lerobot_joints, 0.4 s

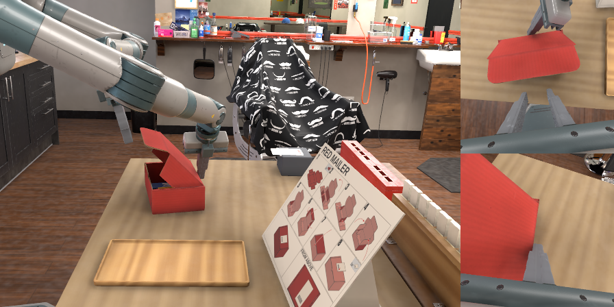R joints 65 22 -93 71 92 -50 -48, 656 -12 74, -1 47 -88, 100 1 0, 0. L joints 67 14 -93 126 53 -102 110, 433 -9 205, 24 0 -97, 1 -100 0, 44. Torso joints 865. Base. Camera 397 -1377 594, 24 92 -31, 97 -24 3
{"right_j1.pos": 64.9, "right_j2.pos": 21.6, "right_j3.pos": -93.3, "right_j4.pos": 71.2, "right_j5.pos": 92.5, "right_j6.pos": -50.1, "right_j7.pos": -47.7, "right_grip.pos": 0, "left_j1.pos": 66.9, "left_j2.pos": 14.3, "left_j3.pos": -92.7, "left_j4.pos": 126.4, "left_j5.pos": 53.3, "left_j6.pos": -101.6, "left_j7.pos": 109.5, "left_grip.pos": 34, "t1.pos": 865.2, "forward.pos": 0.0, "left.pos": 0.0, "turn_left.pos": 0.0}

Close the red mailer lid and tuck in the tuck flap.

{"right_j1.pos": 64.9, "right_j2.pos": 21.6, "right_j3.pos": -93.3, "right_j4.pos": 71.2, "right_j5.pos": 92.5, "right_j6.pos": -50.1, "right_j7.pos": -47.8, "right_grip.pos": 0, "left_j1.pos": 71.9, "left_j2.pos": 14.5, "left_j3.pos": -91.8, "left_j4.pos": 125.2, "left_j5.pos": 60.2, "left_j6.pos": -99.2, "left_j7.pos": 109.7, "left_grip.pos": 34, "t1.pos": 865.7, "forward.pos": 0.0, "left.pos": 0.0, "turn_left.pos": 0.0}
